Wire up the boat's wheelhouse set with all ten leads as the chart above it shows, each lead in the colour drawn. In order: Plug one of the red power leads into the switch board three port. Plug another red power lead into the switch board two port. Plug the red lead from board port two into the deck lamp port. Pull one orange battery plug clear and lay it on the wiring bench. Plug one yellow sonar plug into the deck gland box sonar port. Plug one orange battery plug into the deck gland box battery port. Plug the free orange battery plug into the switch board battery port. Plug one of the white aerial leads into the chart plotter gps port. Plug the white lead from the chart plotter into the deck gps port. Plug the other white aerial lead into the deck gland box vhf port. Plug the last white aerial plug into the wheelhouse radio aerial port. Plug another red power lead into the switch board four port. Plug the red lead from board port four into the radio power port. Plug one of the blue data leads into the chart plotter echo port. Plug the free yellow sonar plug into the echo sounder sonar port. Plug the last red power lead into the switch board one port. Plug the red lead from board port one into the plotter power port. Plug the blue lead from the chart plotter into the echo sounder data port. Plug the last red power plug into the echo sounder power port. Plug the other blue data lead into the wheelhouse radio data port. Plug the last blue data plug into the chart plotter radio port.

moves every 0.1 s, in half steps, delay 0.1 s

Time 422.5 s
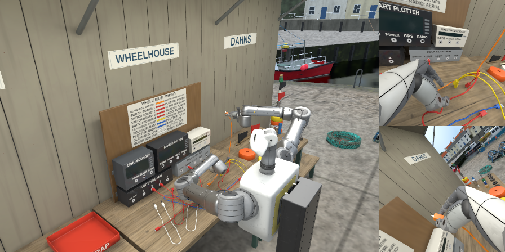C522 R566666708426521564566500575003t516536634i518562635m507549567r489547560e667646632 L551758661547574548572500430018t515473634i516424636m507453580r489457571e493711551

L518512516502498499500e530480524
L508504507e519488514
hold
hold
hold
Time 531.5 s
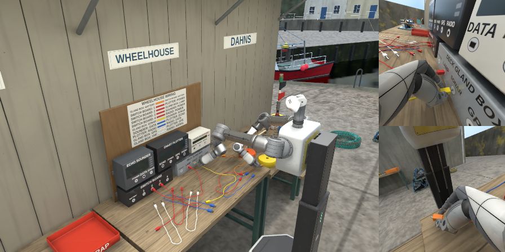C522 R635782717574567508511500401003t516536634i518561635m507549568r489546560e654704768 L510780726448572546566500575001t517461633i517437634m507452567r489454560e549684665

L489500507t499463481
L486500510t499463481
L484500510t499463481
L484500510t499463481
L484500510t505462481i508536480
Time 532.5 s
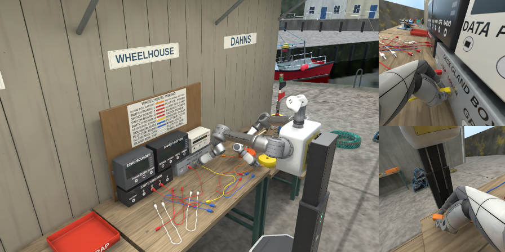C522 R635782717574567508511500401003t516536634i518561635m507549568r489546560e654704768 L508780728448572546566500575001t517461633i517437634m507452567r489454560e550686665

Lt505462481
L493500504t502476490i504523490
L496500499t501496499i501504499
L499498498t500501500i499500500
L499498498i497499500
L501500496t500500499i499499500
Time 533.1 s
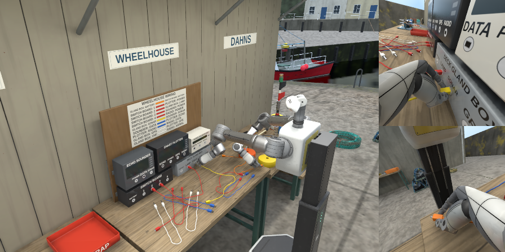C522 R634782717574567508511500401003t516536634i518561635m507549568r489546560e654704768 L508780728448572546566500575004t516464634i518436635m507452567r489454560e550685665

L504498495i499499499
L507498492499500498500t499502499i498497499
L513498485495500494500
L518498482494500494500t499503501i499500501m499501513r500503511
L518498482494498494500t499504501i500501501
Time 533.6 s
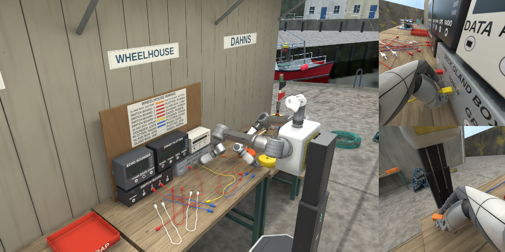C522 R635782717574567508511500401003t516536634i518561635m507549568r489546560e654704768 L509780727450574545567500575008t516466633i517432634m507452568r489454560e549684664

L514498488495498494500i500502501
Li501505500
L503498497m500500501
Li501505500
Li500505500
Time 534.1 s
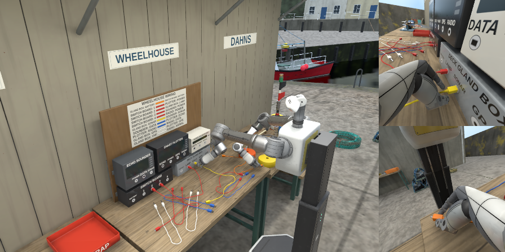C522 R635782717574567508511500401003t516536634i518561635m507549568r489546560e654704768 L512780725451576542566500575008t515469634i517437635m506453580r489457571e548683664

Li500505500
Li500505500
Lt500497500i501504499
L500498500t501485497i502514495m500500497r500500498
L498500501t503475492i505524488r500500497
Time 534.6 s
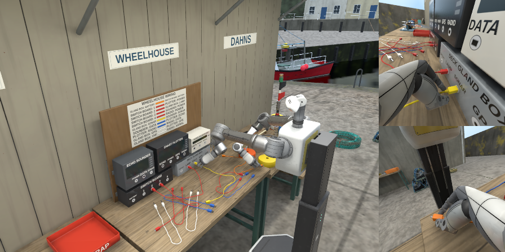C522 R635782717574567508511500401003t516536634i518561635m507549568r489546560e654704768 L512780724451576542566500575004t516468634i518442636m506453580r489457571e548683664

L494500505t503473490i506527486m500500496r500500497
L491500510t502477491i505526487m500500497r500500497
L488500513t502477491m500500497r500500497
L485500514t502477491i505527487m500500497r500500497
L483502516t502476491m500500497r500499497
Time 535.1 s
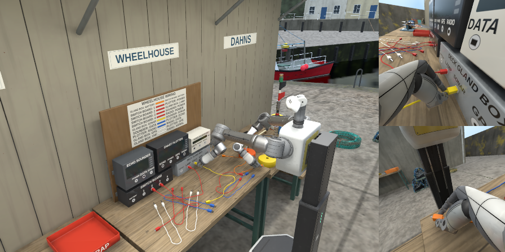C522 R635782716574567508511500401003t516536634i518561635m507549568r489546560e654704768 L511780725452577542566500575000t517462633i518445635m506453575r489457566e549684664

Lt502476490i505528486m500500497r500499497
Lt502475490m500500497r500499497
Lt503475490i506528486m500500497r500499497
Lt502475490m500500497
L488500511t502476491i505526487
L495500503t501487496i503512495m500500503r500501503
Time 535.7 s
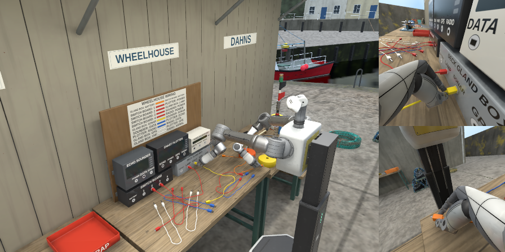C522 R635782716574567508511500401003t516536634i518561635m507549568r489546560e654704768 L511780725452577542566500575000t517462633i518445635m507453570r489455561e549684664

L499500498t499502500i499492499m500501508r500501506
L498500499500500500500t498510501i498482500m500500510r500501506
L498498499t498512501i497481499r500501506
Lt498510501i497485500m500500502r500501505
L504490493t499503500i499495500m500500501
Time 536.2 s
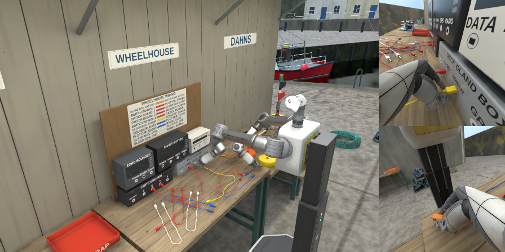C522 R634783717574567508511500401003t516536634i518561635m507549568r489546560e654704768 L510781725452577542566500575014t515471634i517428635m507453579r489457569e548683664

L507482490i500500501m500500501r500500502
L515472486t500499500
L523464480i500502500e497464495
L534458471500502500500
L546456460500504500500
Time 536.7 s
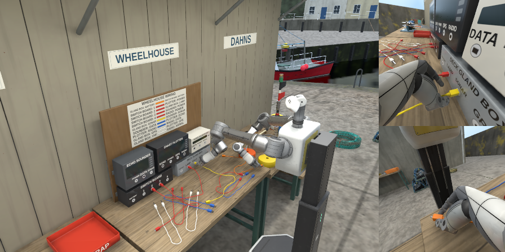C522 R635782717574567508511500401003t516536634i518561635m507549568r489546560e654704768 L514775722452577543566500575016t515472634i517426636m507453580r489457571e547675662

L550460455500512500500
L544474459500530500500
L537488469500548500500
L530496476498556499500
L527498479498560499500
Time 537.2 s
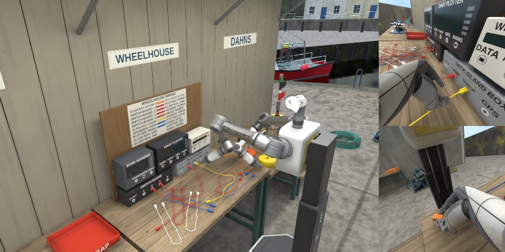C522 R635782717574567508511500401003t516536634i518561635m507549568r489546560e654704768 L525768713462576552581500559016t515472634i516426635m507453580r489457571e544664656

L525500479500562500500
L527498479500562500500e477474458
L527498479500562500500e472484448
L526500483501556498500e460502427
L521502486501546498500e450524409
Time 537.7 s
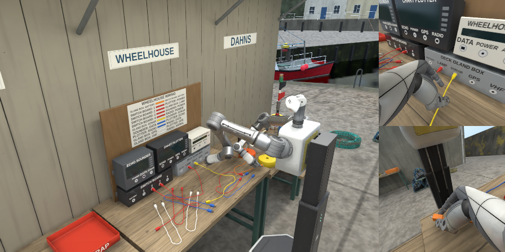C522 R635782717574567508511500401003t516536634i518561635m507549568r489546560e654704768 L534768709499577564600500502016t515472634i516426635m507453580r489457571e536657641

L519502491501538498500e435566369
L514500490501532498500e433608331
L509496486502538501500e451606332
L511492485504550501500e477564372
L521496486504560499500e492526416
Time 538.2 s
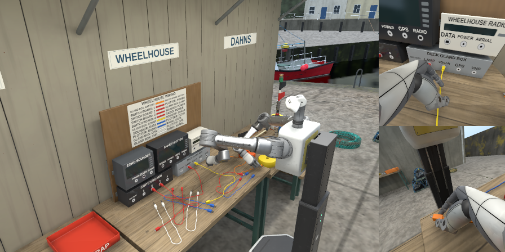C522 R634782717574567508511500401003t516536634i518561635m507549568r489546560e654704768 L540768706522578559594499466016t515472634i516426635m507453580r489457571e524675605

L525502487502562499500e498508445
L526508489501562498500e499502475
L526514491501562498500e500494506
L526520491502562499500
L528522492502562499500
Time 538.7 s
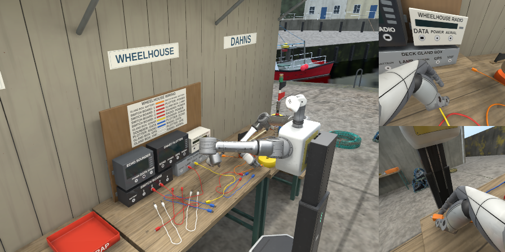C522 R634782717574567508511500401003t516536634i518561635m507549568r489546560e654704768 L548771702550577539561500421016t515472634i516426635m507453580r489457571e523674601

L526518491501558498500e510466589
L523514494498548499500e514470590
L515508498500532500500e513484573
hold
L502498499500504500500
